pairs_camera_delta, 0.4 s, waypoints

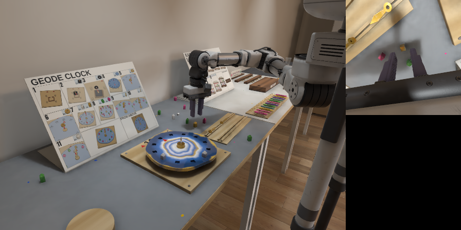R 99 -9 955, -1 92 39, -85 20 -49, 28. Base. Camera 426, 1 -92 -38

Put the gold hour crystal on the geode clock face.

position x=-1 y=+12 z=+14 rotation rx=+0.3 ry=-0.1 rz=+0.1 | base forward=+0 left=+0 turn_left=+0.0
